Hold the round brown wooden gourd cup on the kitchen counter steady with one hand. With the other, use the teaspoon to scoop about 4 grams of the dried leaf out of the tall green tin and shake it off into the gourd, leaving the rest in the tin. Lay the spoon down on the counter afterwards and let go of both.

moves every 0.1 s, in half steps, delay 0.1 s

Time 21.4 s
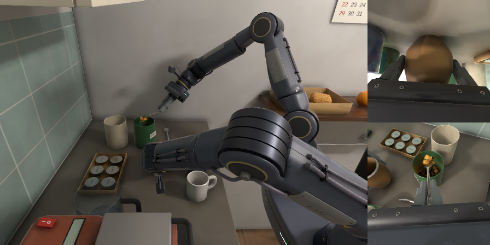C529 R477605465435565462449500586007e570521453 L482631413498565576400500497090e526549320

hold
hold
hold
hold
hold
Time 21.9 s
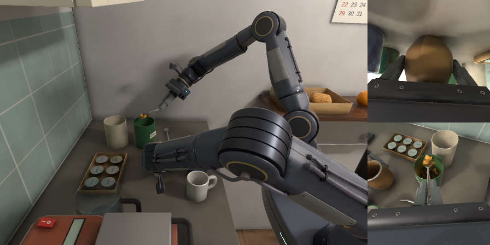C529 R477602465434565461449500586007e571521453 L482631413498565576400500497090e526549320

hold
hold
hold
hold
hold
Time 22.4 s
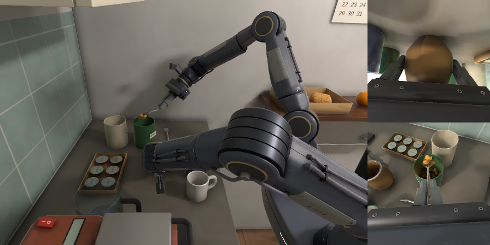C529 R477602465434565461449500586007e571521453 L482631413498565576400500497090e526549320

hold
hold
hold
R507498489500498502500
R514498475
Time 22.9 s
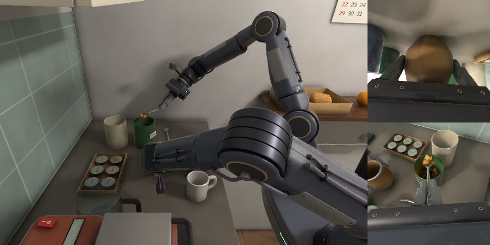C529 R477602465434565461449500586007e571521453 L482631413498565576400500497090e526549320

R526498454500496502500
R535498437498494502500
R540498426498492502500
R543498420498492502500
R543498418498492502500
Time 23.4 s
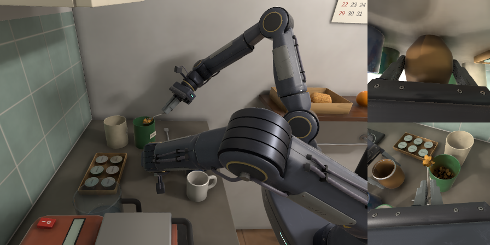C529 R483603453435563458446500584007e576517450 L482631413498565576400500497090e526549320

R543500418498492502500
R541502420498492502500
R540506424
R535510437502496500500
R529512443506496497500
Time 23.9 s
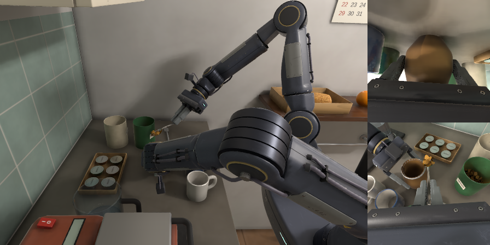C529 R492603435436561454441500581007e585513445 L482631413498565576400500497090e526549320

R519510460516494497500
R510506473524492496500
R505504484532490495500
R499502490536490495500
R496498494538488497500
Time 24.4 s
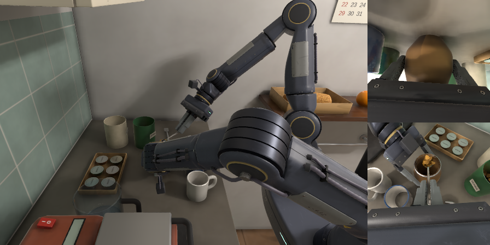C529 R497606424440569459437491577007e589511442 L482631413498565576400500497090e526549320

R494496497538484499500
R494494497536482499500
R494492497534480499500
R496492494532478499500
R496494496532478499500
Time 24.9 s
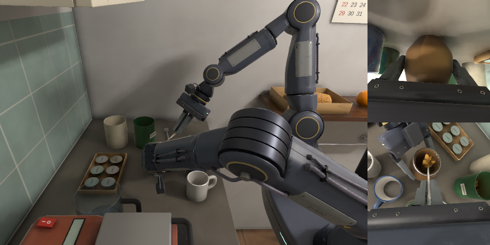C529 R495606423447582477426469559007e588511441 L482631413498565576400500497090e526549320

R496494494534478499500
R493492493534478501500
R495494492534476501500
R495494490534476499500
R497494490532478499500
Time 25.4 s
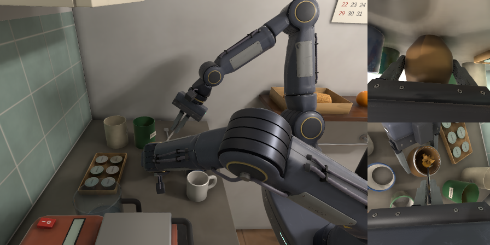C529 R493604422451586490417457535007e586510439 L482631413498565576400500497090e526549320

R495494490532478501500
R497496490530476503500
R499498490527474506500
R501500494523470510500
R502500498521468512500
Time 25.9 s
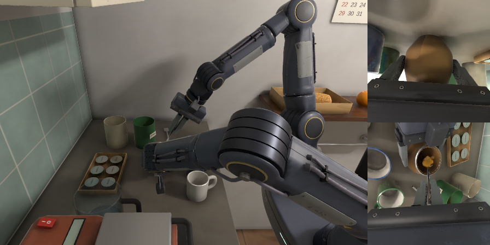C529 R491604419450587505413450501007e583510437 L482631413498565576400500497090e526549320

R504500498519466514500
R504500498519468514500
R504502498519468514500
R502500498519468514500
R502500500517468513500
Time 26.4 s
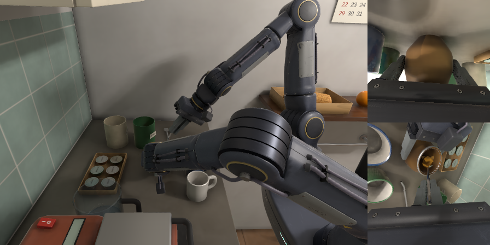C529 R491604419439579504424444467007e586510437 L482631413498565576400500497090e526549320

R502500500515472511500
R502506500511480509500
R502508498509486507500
R502484498
R502452498
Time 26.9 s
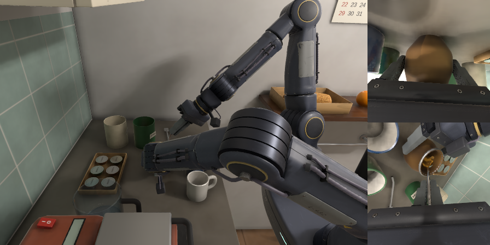C529 R491605419432574500438443446007e586510437 L482631413498565576400500497090e526549320

R504432498
R504456498
R502506498
R500548500
R502560500
